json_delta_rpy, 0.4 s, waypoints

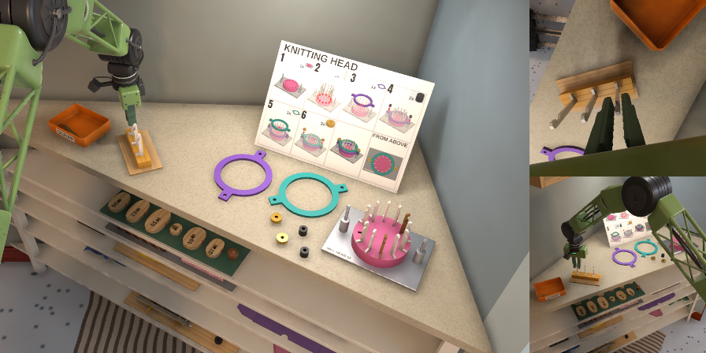R 970 -163 72, 0 0 -100, 93 36 0, 14. Camera -189 -435 1004, 71 -6 -70, -4 -100 5

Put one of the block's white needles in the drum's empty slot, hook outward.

{"arm": {"position": {"x": -0.1, "y": -0.2, "z": -0.3}, "rotation": {"roll": 0.2, "pitch": -0.3, "yaw": 0.0}, "grip": 0.00}}
